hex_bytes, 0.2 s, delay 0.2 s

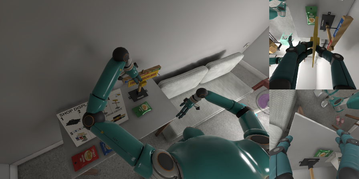R 447 861 428, -29 95 -12, -45 -25 -86, 122, tips 0 -70 145, 12 69 147, -12 69 146. L 65 554 473, 41 89 20, -50 3 86, 0, tips 0 9 144, 12 -7 146, -12 -8 146. Base. Camera 968, 7 81 58, 100 -9 0

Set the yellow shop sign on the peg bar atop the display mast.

8008008008008008000818008008008008008008008008006CE9C08168157FC7F9FFF800800800800800800800800800800800800
